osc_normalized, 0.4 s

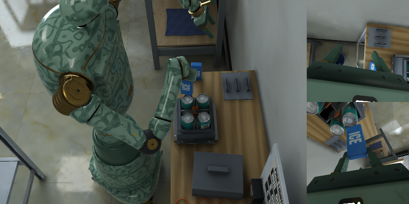R 382 69 258, 9 49 -87, -98 18 0, 51. L 466 401 223, 54 0 -84, 0 -100 0, 84. Base. Camera 500 -828 1397, -17 55 -82, 98 16 -10

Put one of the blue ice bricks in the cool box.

[0.062, -0.382, -0.008, 0.054, -0.011, 0.428, 0.24, 0.000, 0.000, 0.000, 0.000, 0.000, 0.000, -0.53, 0.000, 0.000, 0.000]
